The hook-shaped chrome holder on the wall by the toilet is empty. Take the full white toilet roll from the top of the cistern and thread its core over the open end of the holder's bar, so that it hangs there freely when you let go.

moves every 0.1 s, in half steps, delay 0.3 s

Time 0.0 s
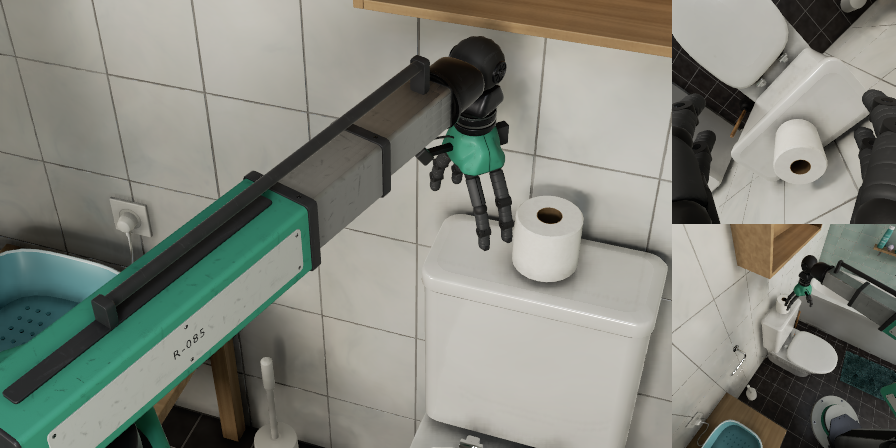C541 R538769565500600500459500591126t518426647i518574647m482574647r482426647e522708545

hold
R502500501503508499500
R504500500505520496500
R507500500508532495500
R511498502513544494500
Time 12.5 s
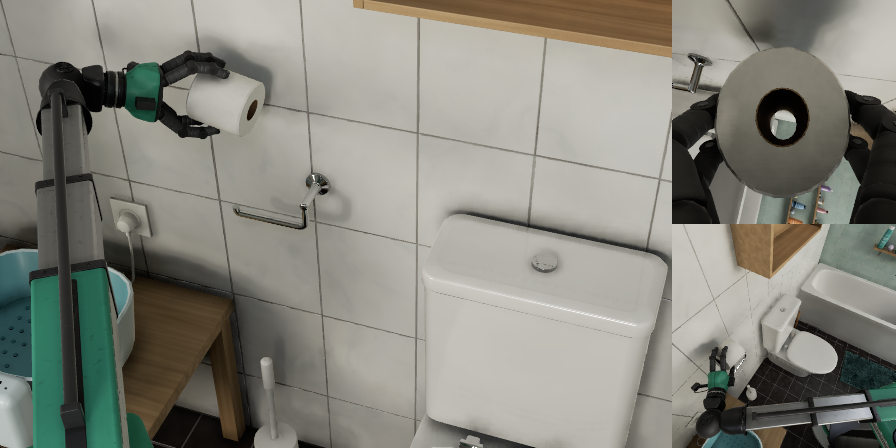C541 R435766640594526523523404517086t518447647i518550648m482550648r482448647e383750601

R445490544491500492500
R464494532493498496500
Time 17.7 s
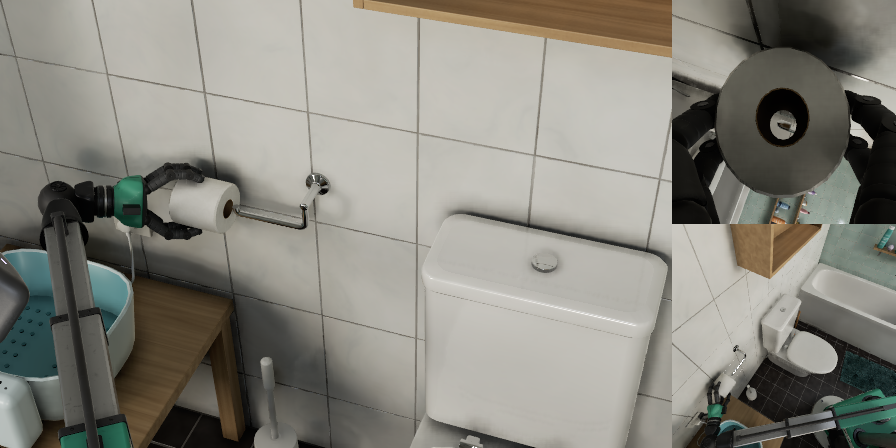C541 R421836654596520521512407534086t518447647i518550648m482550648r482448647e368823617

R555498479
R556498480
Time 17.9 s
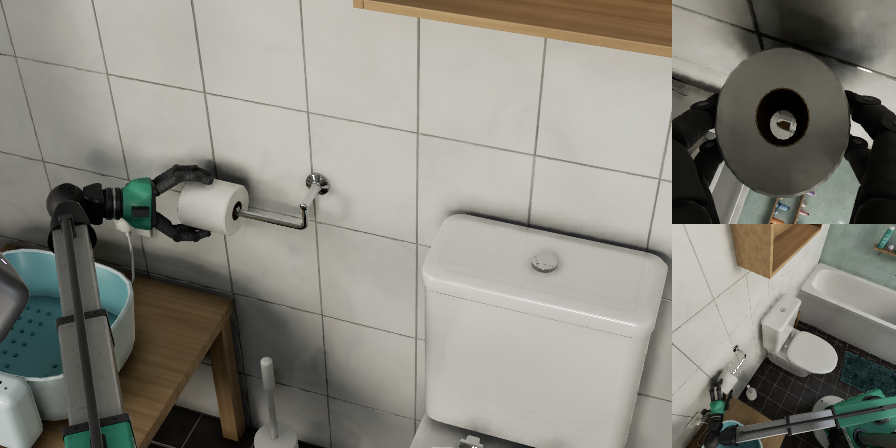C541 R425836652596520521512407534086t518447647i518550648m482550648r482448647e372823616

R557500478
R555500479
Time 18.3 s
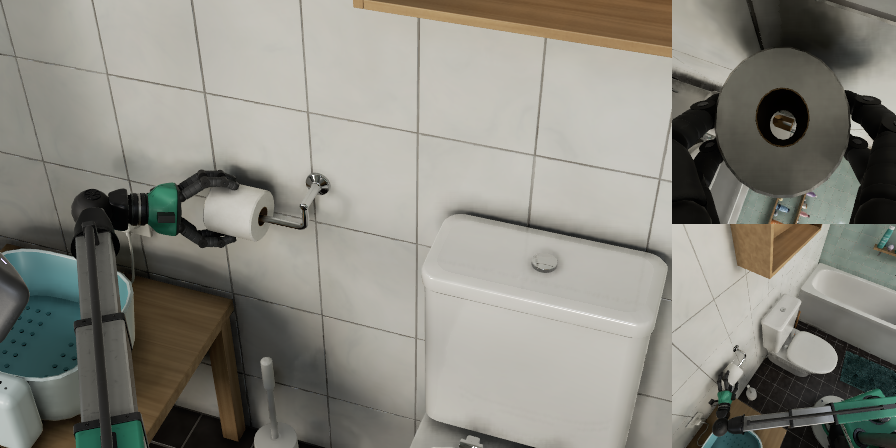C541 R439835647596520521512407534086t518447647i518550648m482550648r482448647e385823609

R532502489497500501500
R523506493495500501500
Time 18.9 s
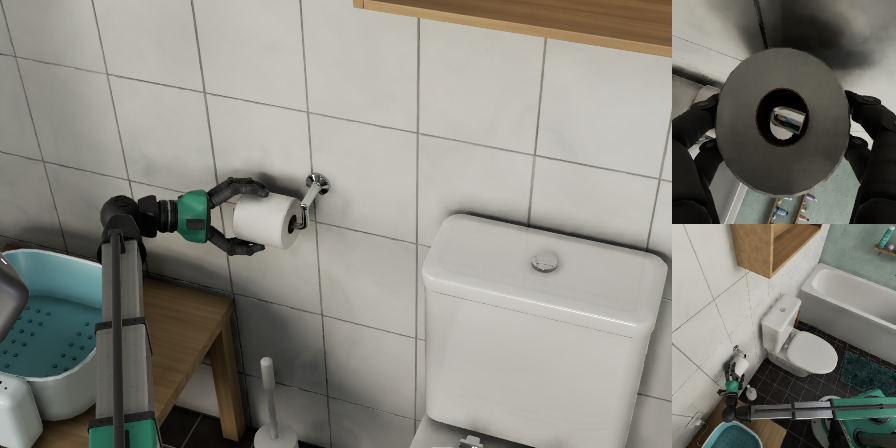C541 R450837642595522520513408538086t518447647i518550648m482550648r482448647e395823605

R500506500
hold
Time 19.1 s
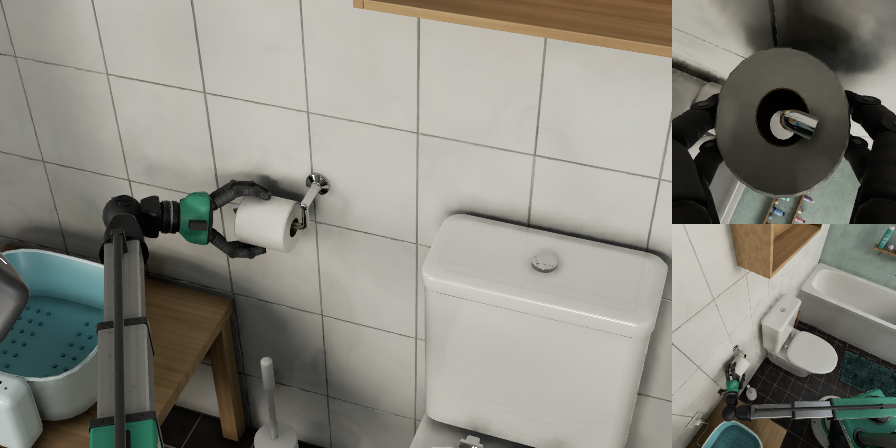C541 R451838642595524519515410541086t518447647i518550648m482550648r482448647e396823605

R500500500500500500500
hold
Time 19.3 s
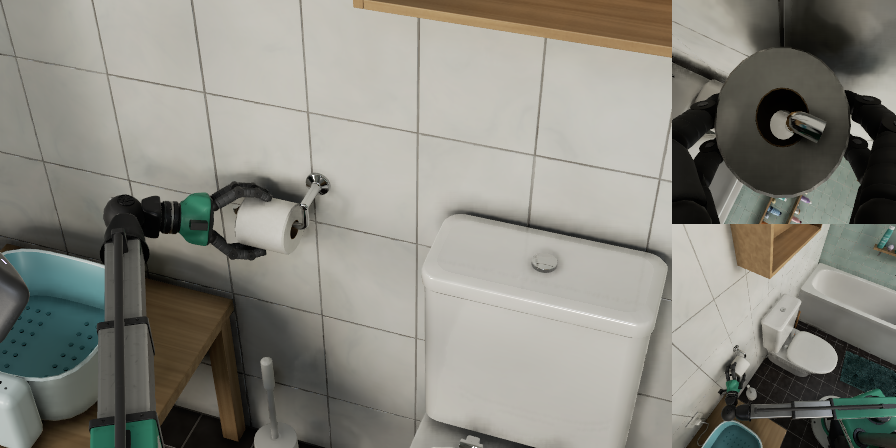C541 R451839642595525519515411543086t518447647i518550648m482550648r482448647e396823606

Rt500505500i500491500m500491500r500511500
Rt500502500i500497500m500497500r500504500
Rt500499500i500501500m500501500r500499500
Rt500497500i500502500m500502500r500498500
Rt500496500i500503500m500503500r500497500
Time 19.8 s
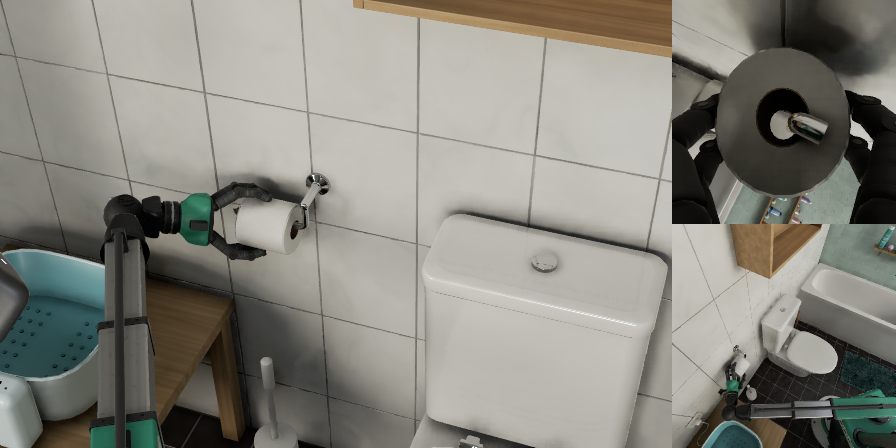C541 R451839642595526519516411543086t518448647i518550648m482550648r482448647e396823606

Rt500496500i500504500m500504500r500496500
Rt500488500i500514500m500513500r500486500
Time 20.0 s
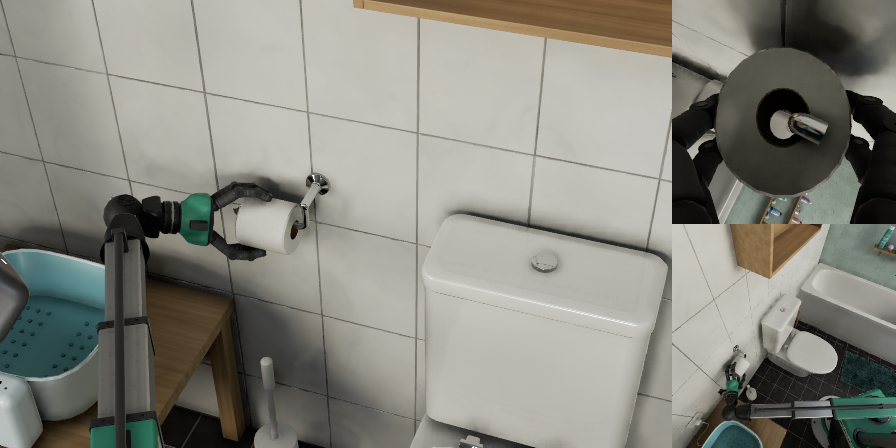C541 R451839642595526519516411543090t518445647i518552647m482552647r482446647e396823606

Rt500484499i500516500m500516500r500484500
Rt500488499i500513499m500513499r500489499
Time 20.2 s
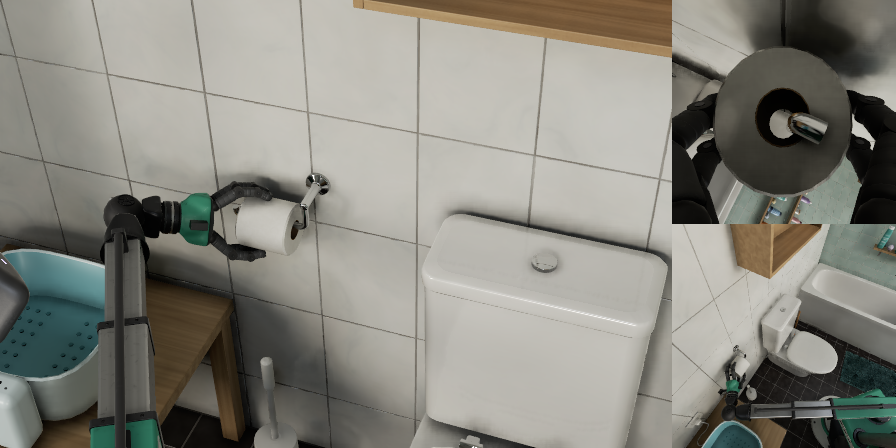C541 R451839642595526519516411543095t518443647i518554647m482554648r482444647e396823606

Rt500496499
Rt500501500m500502499
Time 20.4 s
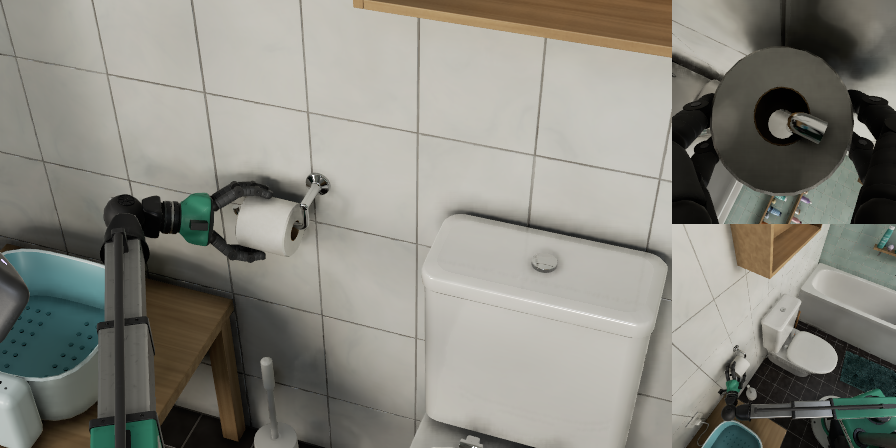C541 R451839642595526519515411543107t518437647i518560648m482560648r482437648e396823606

hold
hold
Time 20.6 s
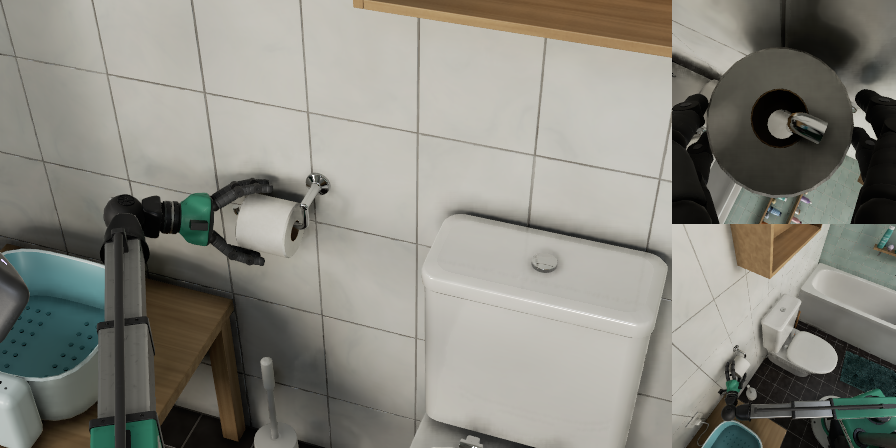C541 R451839642595526519515411543124t518428646i518569647m482568647r482430647e396823606

hold
R496500502
R480500507
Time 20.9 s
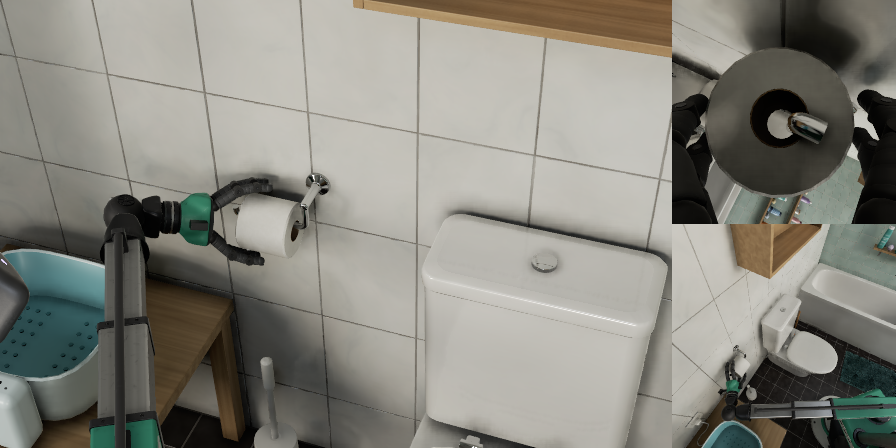C541 R451839642595526519515411543124t518430646i518570647m482569647r482430647e396823606

R459500510
R438500507
R422500498
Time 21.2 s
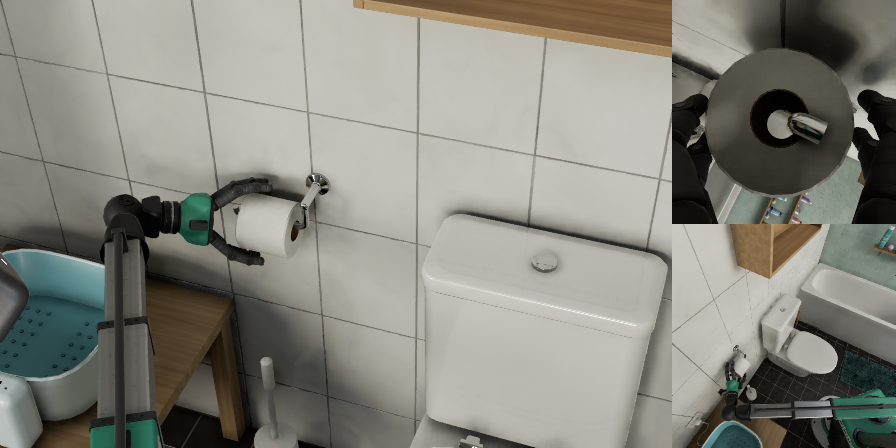C541 R450839642595526519515411543124t518430646i518570647m482570647r482430646e396823606

R418500477
R422500458
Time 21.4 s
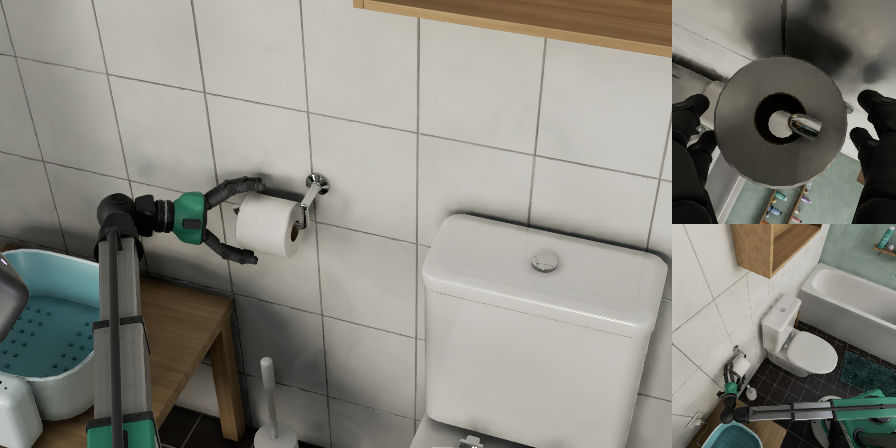C541 R446839643595526519515411543124t518430646i518570647m482570647r482430646e392823607

R435500445
R450502440
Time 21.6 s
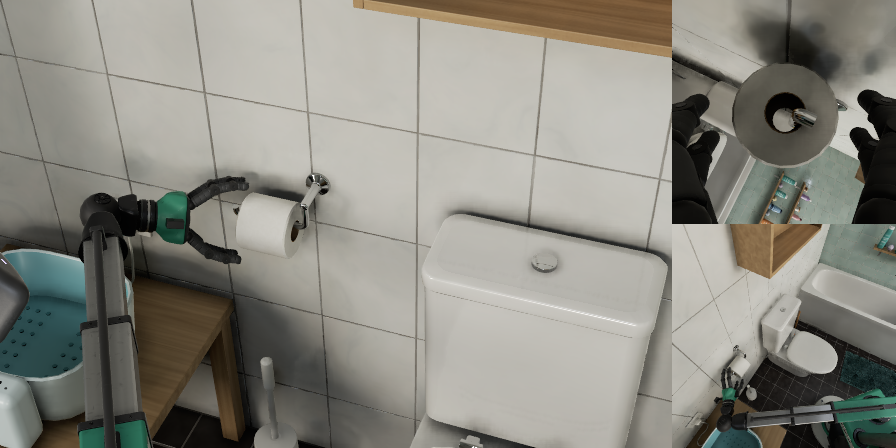C541 R437839643595526519515411543124t518430646i518570647m482570647r482430646e384823607

R467500450
R477500465
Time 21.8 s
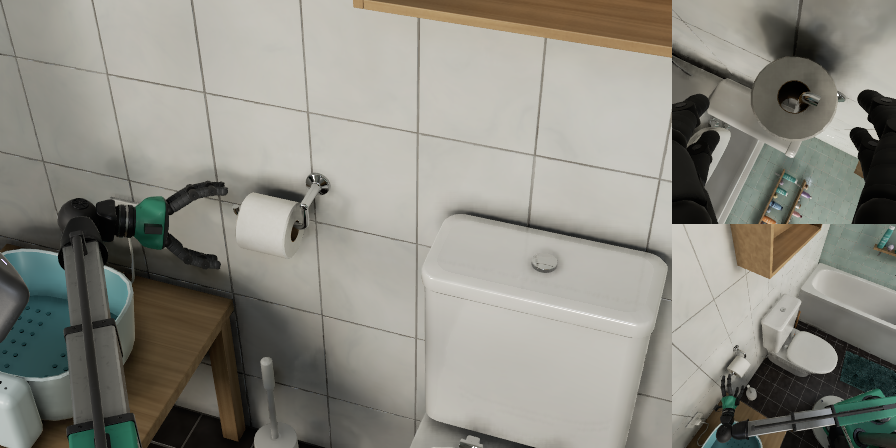C541 R426839638595526519515411543124t518430646i518570647m482570647r482430646e374823600

R490502482
hold
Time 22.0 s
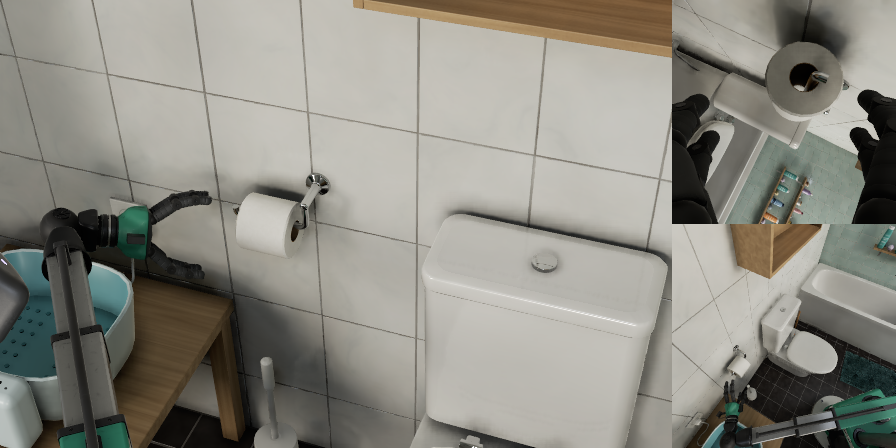C541 R422839632595526519515411543124t518430646i518570647m482570647r482430646e372823597

R500500500
hold
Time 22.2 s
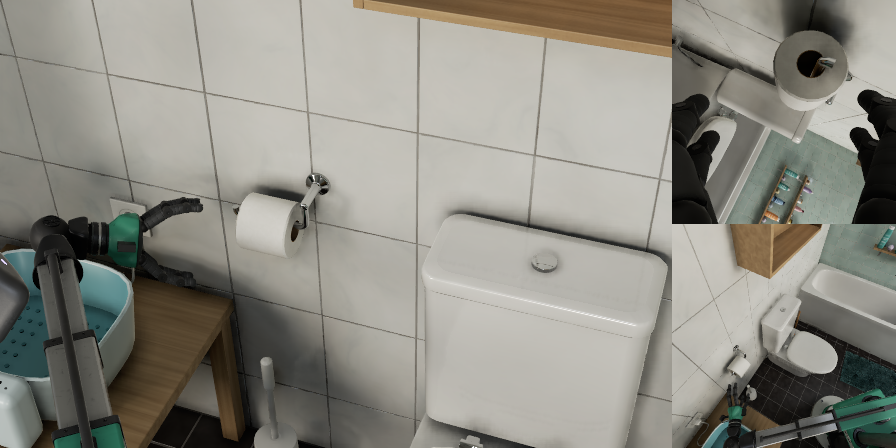C541 R419839628595526519515411543124t518430646i518570647m482570647r482430646e369823592

hold
hold
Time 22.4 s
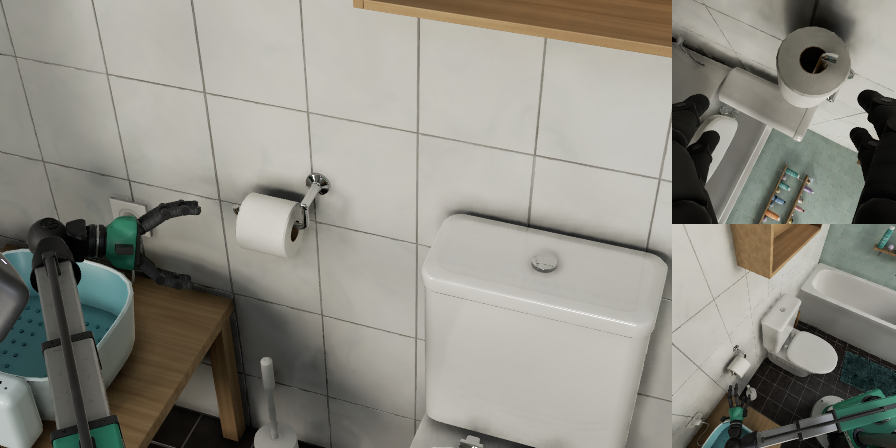C541 R419839627595526519516411543124t518430646i518570647m482570647r482430646e369823592

hold
hold
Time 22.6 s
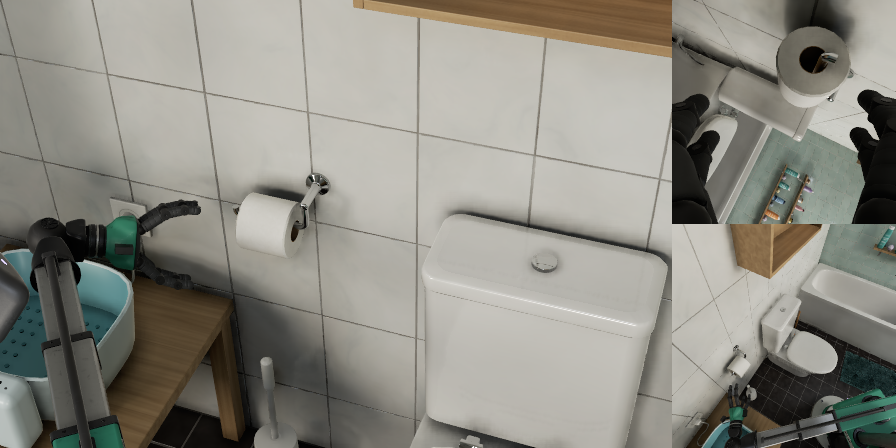C541 R419839627595526519516411543124t518430646i518570647m482570647r482430646e369823592

hold
hold
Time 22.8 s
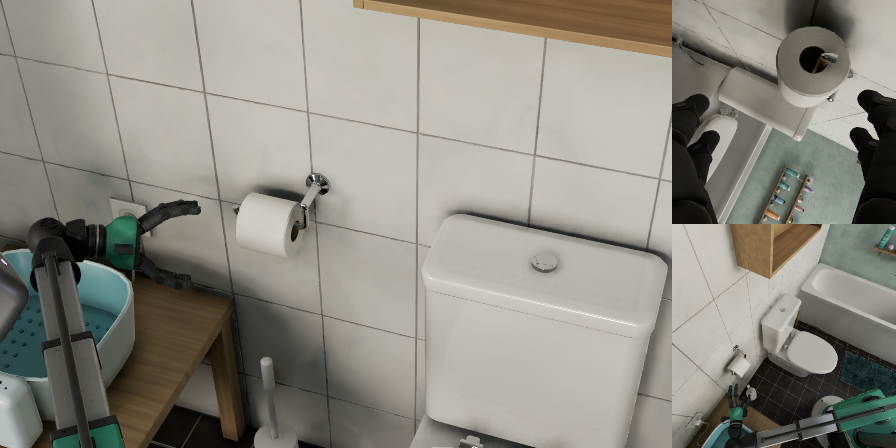C541 R419839627595526519516411543124t518430646i518570647m482570647r482430646e369823592

hold
hold
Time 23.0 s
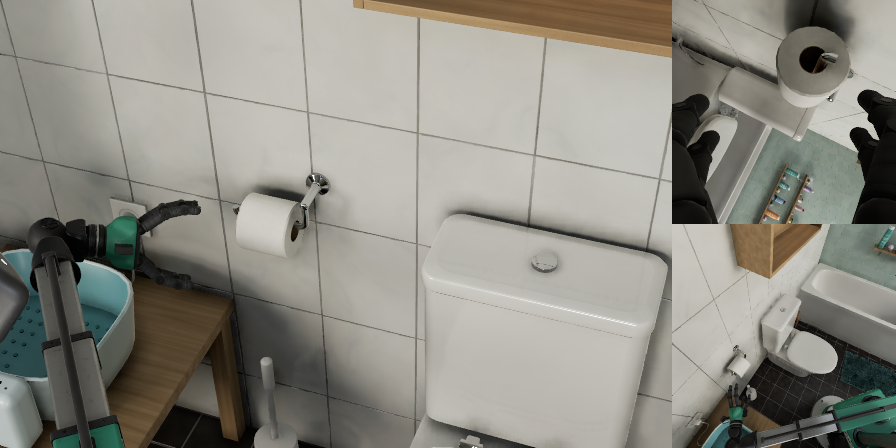C541 R419839627595526519516411543124t518430646i518570647m482570647r482430646e369823592

done
